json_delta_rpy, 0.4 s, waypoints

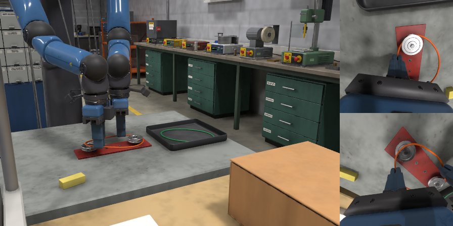R 585 -105 47, 0 0 -100, -72 70 0, 2. L 506 3 36, 0 0 -100, 92 -39 0, 2. Base. Camera 1435 -430 391, -80 54 -27, 56 83 0

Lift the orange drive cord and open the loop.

{"right": {"position": {"x": -7.4, "y": -0.6, "z": -0.7}, "rotation": {"roll": 0.0, "pitch": 0.0, "yaw": 14.6}, "grip": 0.00}, "left": {"position": {"x": 3.0, "y": -23.5, "z": 2.3}, "rotation": {"roll": 0.1, "pitch": 0.0, "yaw": 9.9}, "grip": 0.00}, "base": {"forward": 0.5, "left": 0.1, "turn_left": 0.0}}
